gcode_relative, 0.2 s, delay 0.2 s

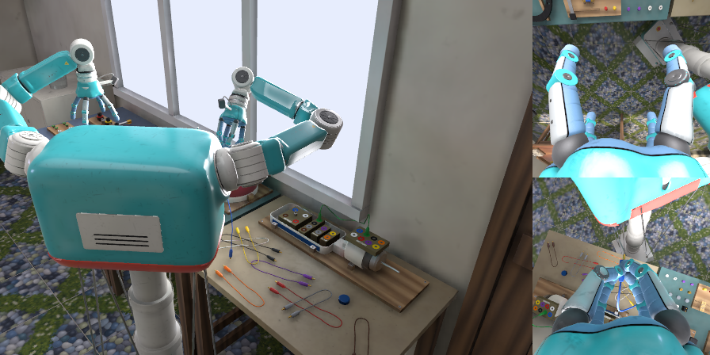R 266 -194 452, -61 20 -77, 77 40 -50, 0, tips 0 1 121, 6 0 125, 0 14 123, -12 0 122. L 407 259 474, 1 0 -100, 0 -100 0, 126, tips 0 73 123, 73 0 123, 0 -73 123, -73 0 123. Base. Camera -930 -368 1046, 86 4 -50, 5 -100 2

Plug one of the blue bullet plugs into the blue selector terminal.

T1 G91 G1 X27.9 Y-21.3 Z-35.9 A-7.3 B-5.8 C-1.6 S0.0
T1 M100 (thumb) 0.0 2.6 -4.0
T1 M100 (index) -2.1 0.0 -6.5
T1 M100 (middle) 0.0 -2.5 -6.0
T1 M100 (ring) 2.5 0.0 -6.0
